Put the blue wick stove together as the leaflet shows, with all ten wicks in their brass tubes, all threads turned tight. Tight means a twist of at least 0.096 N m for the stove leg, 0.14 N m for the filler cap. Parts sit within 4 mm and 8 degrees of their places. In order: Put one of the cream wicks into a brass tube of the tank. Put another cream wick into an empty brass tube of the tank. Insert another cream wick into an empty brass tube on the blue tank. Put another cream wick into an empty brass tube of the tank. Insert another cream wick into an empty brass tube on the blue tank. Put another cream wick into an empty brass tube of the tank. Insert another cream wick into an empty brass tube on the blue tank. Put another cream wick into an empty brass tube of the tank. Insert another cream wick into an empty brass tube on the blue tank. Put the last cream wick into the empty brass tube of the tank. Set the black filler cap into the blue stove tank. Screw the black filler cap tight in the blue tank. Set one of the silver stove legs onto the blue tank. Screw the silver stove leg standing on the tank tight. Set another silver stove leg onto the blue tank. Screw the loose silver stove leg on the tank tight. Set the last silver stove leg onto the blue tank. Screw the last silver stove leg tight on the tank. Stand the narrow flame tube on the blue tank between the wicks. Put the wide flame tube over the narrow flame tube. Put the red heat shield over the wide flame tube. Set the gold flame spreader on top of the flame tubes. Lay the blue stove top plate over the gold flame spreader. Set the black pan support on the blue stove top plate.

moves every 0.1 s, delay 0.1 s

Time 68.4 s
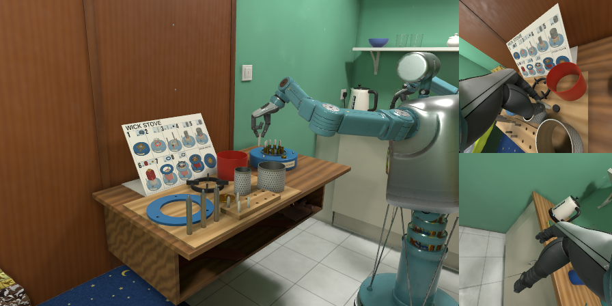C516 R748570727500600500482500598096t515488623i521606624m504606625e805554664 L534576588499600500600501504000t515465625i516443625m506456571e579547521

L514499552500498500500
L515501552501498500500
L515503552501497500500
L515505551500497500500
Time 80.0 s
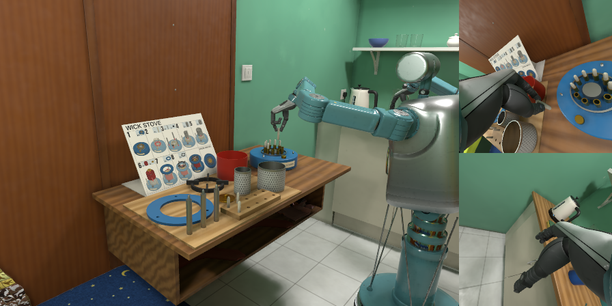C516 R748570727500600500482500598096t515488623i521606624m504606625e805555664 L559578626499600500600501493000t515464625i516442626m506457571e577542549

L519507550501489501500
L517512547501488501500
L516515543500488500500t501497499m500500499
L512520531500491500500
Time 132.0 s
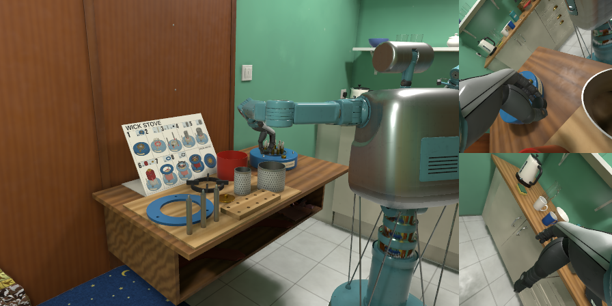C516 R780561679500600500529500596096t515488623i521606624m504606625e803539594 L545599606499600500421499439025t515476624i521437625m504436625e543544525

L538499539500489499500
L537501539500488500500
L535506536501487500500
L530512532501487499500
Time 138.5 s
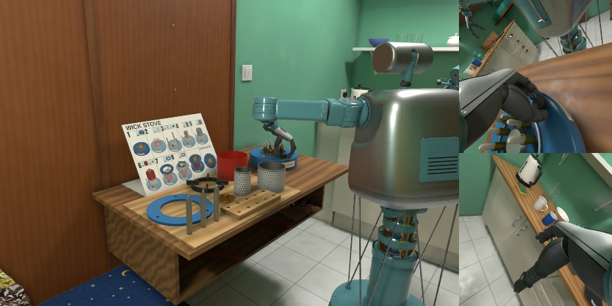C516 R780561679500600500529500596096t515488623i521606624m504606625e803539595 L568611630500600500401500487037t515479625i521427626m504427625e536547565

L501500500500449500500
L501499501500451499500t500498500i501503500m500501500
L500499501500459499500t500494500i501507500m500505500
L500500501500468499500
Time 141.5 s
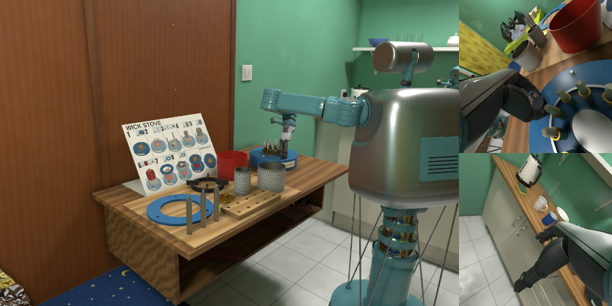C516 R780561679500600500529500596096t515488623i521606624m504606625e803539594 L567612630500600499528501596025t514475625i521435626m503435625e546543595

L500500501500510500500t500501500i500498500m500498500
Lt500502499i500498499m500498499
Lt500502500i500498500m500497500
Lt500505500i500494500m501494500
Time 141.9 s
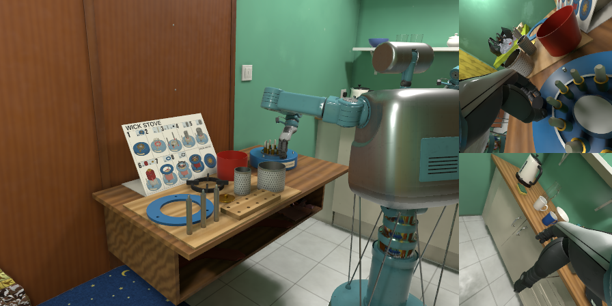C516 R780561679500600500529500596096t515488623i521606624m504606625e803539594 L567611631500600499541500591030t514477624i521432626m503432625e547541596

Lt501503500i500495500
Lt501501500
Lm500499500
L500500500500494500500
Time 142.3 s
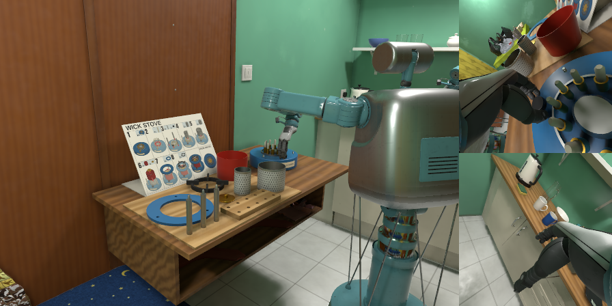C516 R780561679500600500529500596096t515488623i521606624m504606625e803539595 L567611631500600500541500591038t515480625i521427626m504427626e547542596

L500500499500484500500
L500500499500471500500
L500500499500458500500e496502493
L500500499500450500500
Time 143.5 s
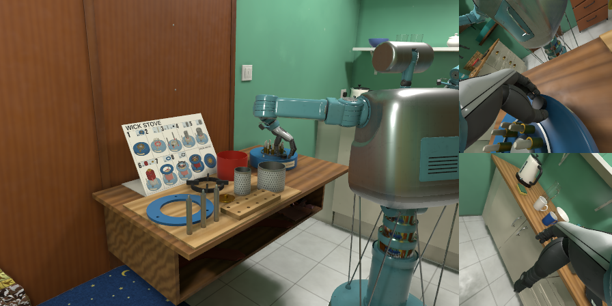C516 R780561680500600500529500596096t515488623i521606624m504606625e803539594 L568611630500600500401500514037t515479625i521428626m504427626e537546572

L501500500500448500500
L501500500500449500500
L501500501500450500500
L501500501501455499500t500495500i500505500m500505500
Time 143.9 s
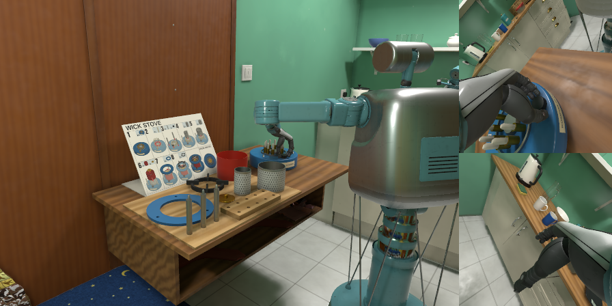C516 R780561679500600500529500596096t515488623i521606624m504606625e803539594 L568612630499600499419499442037t515479625i521428626m504427626e536548553

L501499501501464499500t500494500i500506500
L500499500500474499500i500506500m500506500
L500500500500487500500t500500499i500506500m500506500
L500500501500496500500i500501500m500506500
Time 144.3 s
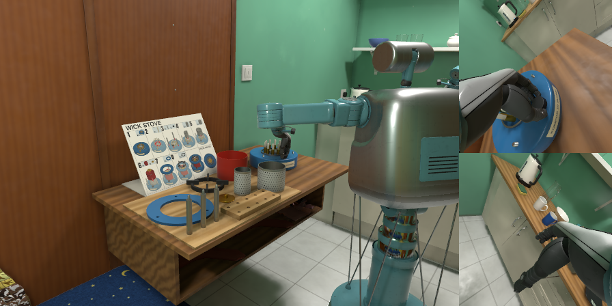C516 R780561679500600500529500596096t515488623i521606624m504606625e803539594 L568612630500600500454500411028t514476625i521433626m504433626e537549543

Lt501498500i500502500m500501500
Lt502489499i500505499m500501499
Lt502481496i500510497m500503498
Lt502476493i499514495m500507497
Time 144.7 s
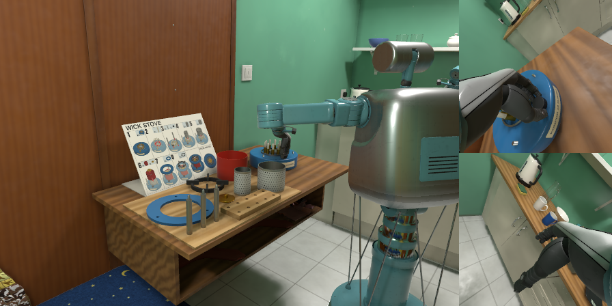C516 R780561679500600500529500596096t515488623i521606624m504606625e803539594 L568612631500600500455500411027t515476625i521435626m504434626e537549542

L500500500500504500500t502479494m500506498
L500500500500514500500t501484496i499511497m501505499
L500500500500527500500m501505498
L500500500500539500500
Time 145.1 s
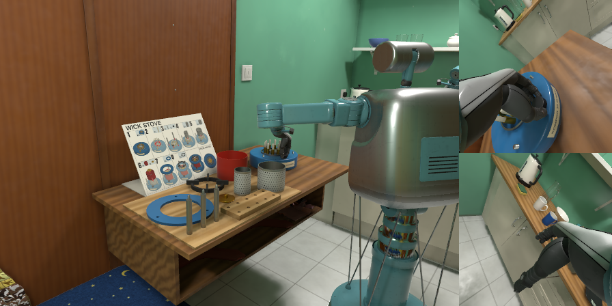C516 R780561679500600500529500596096t515488623i521606624m504606625e803539594 L568612630500600500443500418025t515475624i521435626m504435626e537549543

L500501500500547500500t500485496i499510497m500504498
L499501500500552500500t500483495i499512496m500505498e497494543
L499500500500554500500t501480495i499513496m500506498
L499500500500555500500t501478494i500514496e504492552
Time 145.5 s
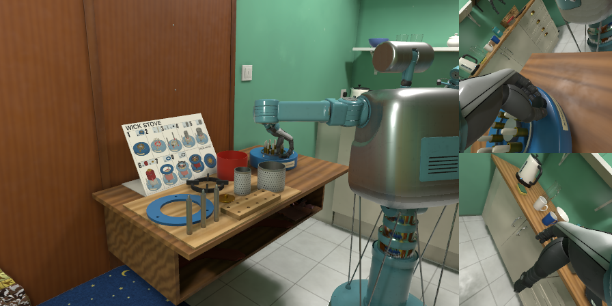C516 R780561679500600500529500596096t515488623i521606624m504606625e803539594 L568612630500600500404500473025t515475624i521435626m504435625e536548556

L499500500500555500500
L499500500500555500500i499514495
L500501500500555501500m501507497e513494546
L500500501500556501500
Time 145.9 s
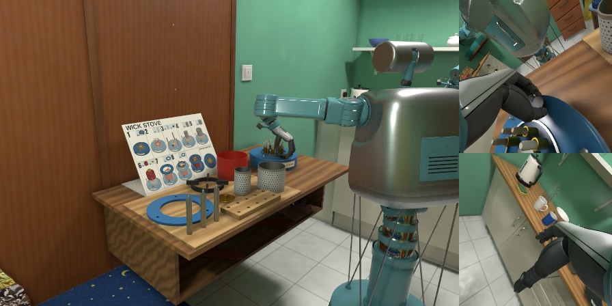C516 R780561680500600500529500596096t515488623i521606624m504606625e803538594 L568612630501600500414501550024t515474624i522435626m504435625e538546577

L499500501500556501500
L499500501500555501500e513496528
L500500501500552501500t499485496i499510497m500505498
L500500501500543500500t500496499i500503499m500501499
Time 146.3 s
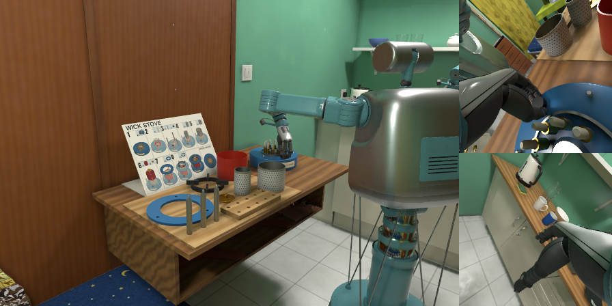C516 R780561679500600500529500596096t515488623i521606624m504606625e803539594 L567612630501600500476500597025t516474625i521435625m504435625e544544591

L500500501500531500500t500501500i500499500m500499500
L500500500501517501500t500501500i500499500m500499500
Lt500502500i500499500m500498500
Lt500502500i500499500m500497500
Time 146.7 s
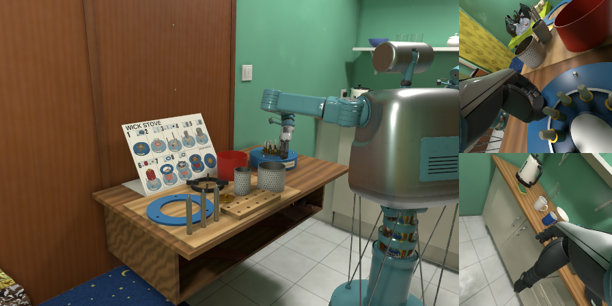C516 R780561679500600500529500596096t515488623i521606624m504606625e803539594 L567612630501600500514500599029t516476625i521432626m504433625e546543595

Lt499505500i500495500m500495500
Lt499503500m500495500
hold
L500500500500497500500
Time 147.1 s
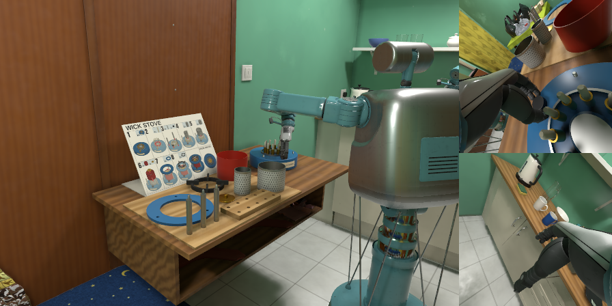C516 R780561680500600500529500596096t515488623i521606624m504606625e803539594 L567612630500600500514500599037t515480625i521428626m504428625e546543595

L500500500500488500500t500499500e500498500
L500500500500476500500
L500500500500462500500
L500500499500451500500
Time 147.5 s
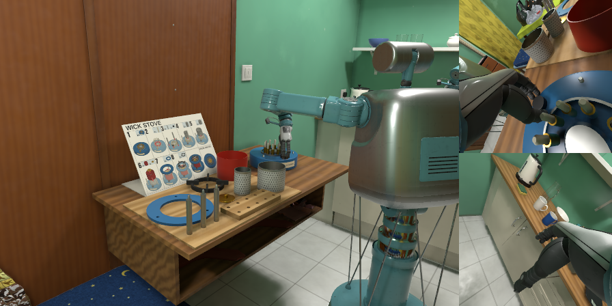C516 R780561680500600500529500596096t515488623i521606624m504606625e803539594 L568612630500600500489500599037t515479625i521427626m504427625e546543594

L500501499500447500500t500501500e488503475
L500500499500446500500
L501500500500446499500
L501500500500449499500t500496500i500505500m500503500e488503461
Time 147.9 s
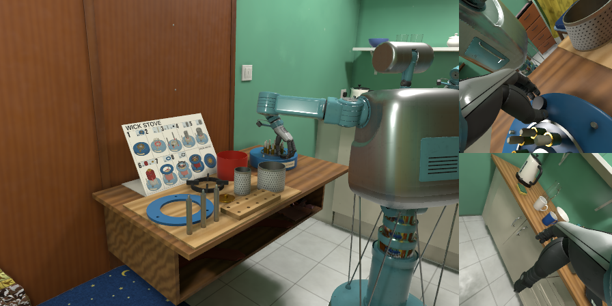C516 R780561680500600500529500596096t515488623i521606624m504606625e803539594 L568612630500600500422500563037t515479625i521427626m504427625e541545584

L500500500500458500500t500495500i500506500m500505500
L501499500500470500500t500495500i500506500
L501500500500485499500t500500499i500507500m500505500
Lt501500500i500507500m500505500
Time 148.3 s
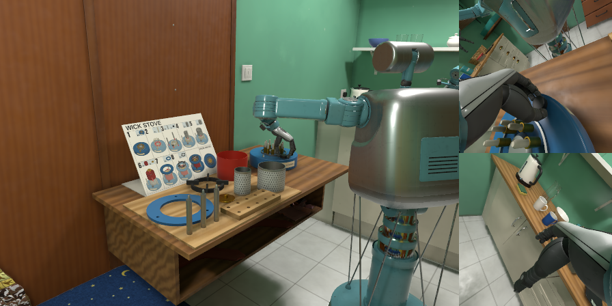C516 R780561679500600500529500596096t515488623i521606624m504606625e803539594 L568612630500600500401500513029t514476625i521433626m504432625e537546570

L500500499500500500500i500501499m500505500
Lt501499500m500505500
Lt501497500i499505499m500500499
Lt501489498i499511498m500502499
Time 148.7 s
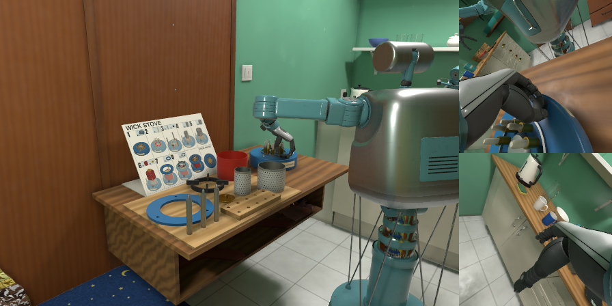C516 R780561679500600500529500596096t515488623i521606624m504606625e803539594 L568612630500600500401500512028t515477625i522434625m504436626e537546569

L500501500500501500500t501483496i499515497m500505498
L499501500500508500500t502478493i499517494m500507497
L499500500500516500500t501485496i499513496m500505498
L499500500500525500500
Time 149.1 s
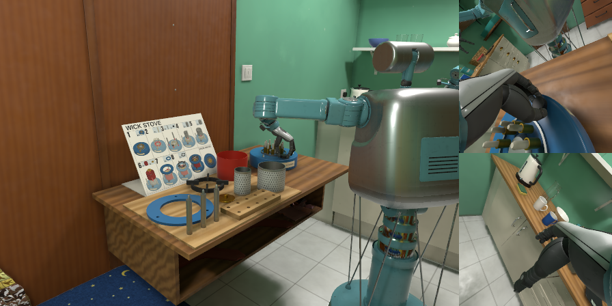C516 R780561679500600500529500596096t515488623i521606624m504606625e803539594 L568612630501600500402501519024t515475624i521436626m504436625e537546570

L499500501500532500500t501485497e507495527
L499500501500535501500
L499500501500536501500
L499500501500536500500t500483495i500514495
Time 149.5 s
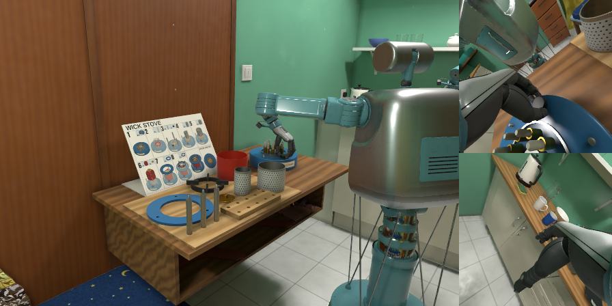C516 R780561679500600500529500596096t515488623i521606624m504606625e803539594 L568612630500600500421500561024t516476625i521436626m503437625e539545581

L499500501500536500500t499481494i500516494m501505498e509497521
L499501501500536500500t497480494i499518494
L499500501501536500500m501506498
L500500501501536500500t494481494e507495513
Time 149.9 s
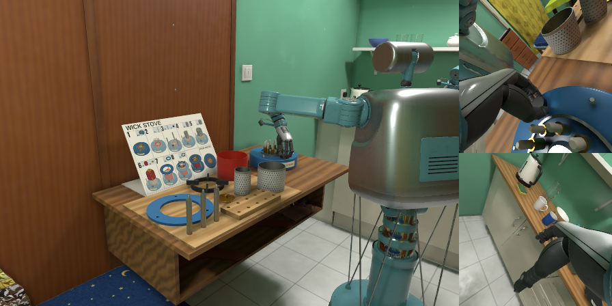C516 R780561679500600500529500596096t515488623i521606624m504606625e803539594 L567612630501600499462501593023t519474624i521436626m503437625e543544590

L500500501500534501500
L500500501500528501500
L500500501500520500500t490481494
L500500501501511500500
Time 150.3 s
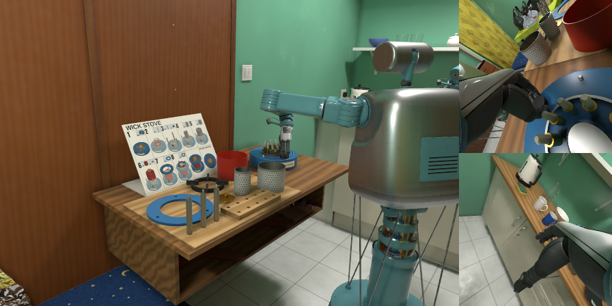C516 R780561679500600500529500596096t515488623i521606624m504606625e803539594 L567612630500600499505501600023t523474624i520435626m503438625e546543595

Lt487481494
hold
hold
Lt487482494
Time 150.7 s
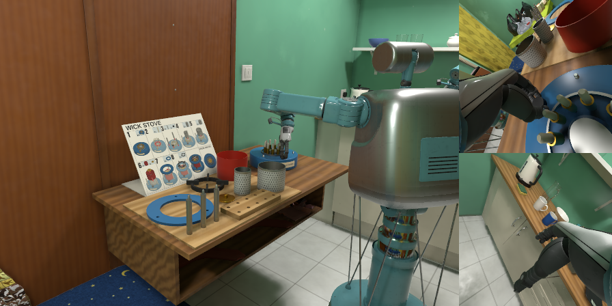C516 R780561679500600500529500596096t515488623i521606624m504606625e803539594 L567612630500600500511500599022t521474624i520437626m503437625e546543595

hold
hold
hold
hold
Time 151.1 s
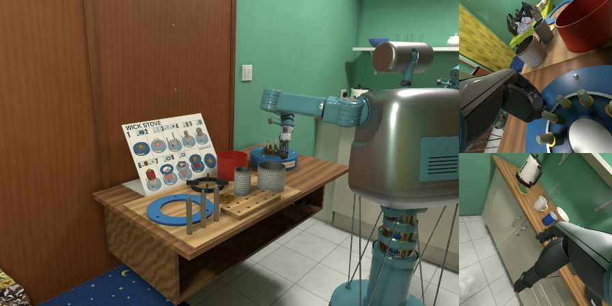C516 R780561679500600500529500596096t515488623i521606624m504606625e803539594 L567612630500600500511500599022t520474624i520437626m503437625e546543595

Lt493490497i501509497m501504498
Lt500499500i500501500m500501500
Lt500501500i500499500m500499500
L501500501t499501500i499498500m500499500
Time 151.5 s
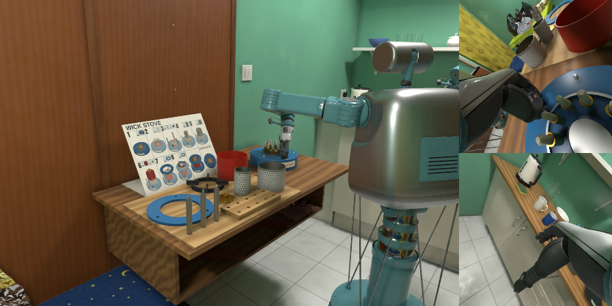C516 R780561679500600500529500596096t515488623i521606624m504606625e803539594 L567612630500600500511500599024t521475624i521437626m503436625e546543595

Lt499502500i499498500m500498500
Lt499503500i499498500m500497500
Lt497507500i500491499m500492500
Lt496505500i501490499m501493500
